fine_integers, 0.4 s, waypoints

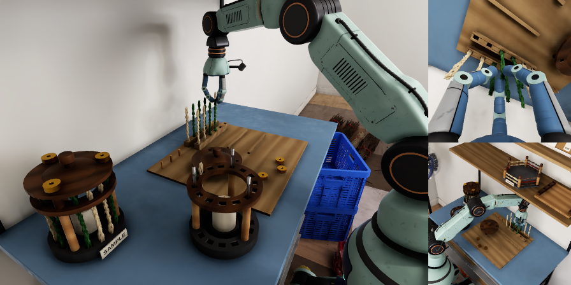R 555 -241 957, 0 1 -100, -1 100 1, 12, tips 0 -13 147, 13 7 147, -13 7 147. Base. Camera 103 558 1258, 44 -77 -47, -87 -50 0
55516,-24129,95737,-184,31412,81,1196,0,-1284,14700,1268,720,14702,-1272,702,14688,0,0,0

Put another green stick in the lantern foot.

55519,-24129,95763,-184,31411,81,55,0,-532,14562,648,352,14529,-698,381,14511,-4,4,1
